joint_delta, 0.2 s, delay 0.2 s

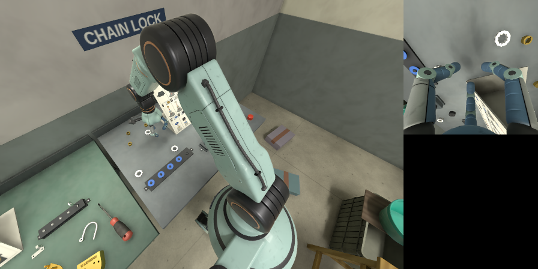R joints -1 30 97 -1 46 48, 503 5 84, -1 0 -100, 69 -73 -1, 46, tips 0 -31 146, 27 16 146, -27 15 147. Torso joints 282. Base. Camera 23 159 672, 41 -41 -82, -71 -71 0

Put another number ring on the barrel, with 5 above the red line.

R478620334499541444500t500500500i500500500m500500500
